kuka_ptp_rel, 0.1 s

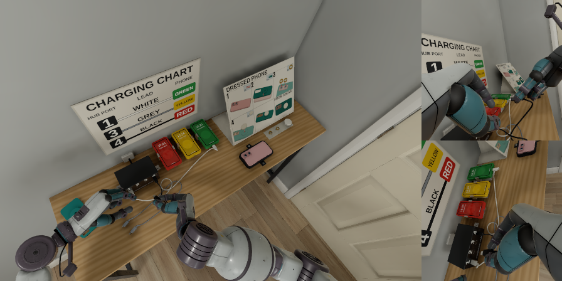R joints 37 14 -36 116 -1 -95 147, 700 -15 167, 70 53 -48, 19 -78 -59, 0, tips 21 44 153, 24 72 155, 9 55 79. L joints 52 34 -37 79 116 -56 -46, 745 77 170, -8 -70 -71, -51 64 -57, 8, tips 22 -38 153, 24 -78 155, 9 -55 92. Torso joints 549. Base. Camera 476 12 926, 38 -35 -86, -56 -83 9

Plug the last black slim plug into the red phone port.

R: PTP_REL {A1 -0.03, A2 0.48, A3 -0.67, A4 0.39, A5 -2.92, A6 -1.31, A7 -0.08}
L: PTP_REL {A1 -0.20, A2 1.46, A3 -1.08, A4 2.13, A5 -2.02, A6 2.55, A7 3.96}
L: GRIP(8.5)
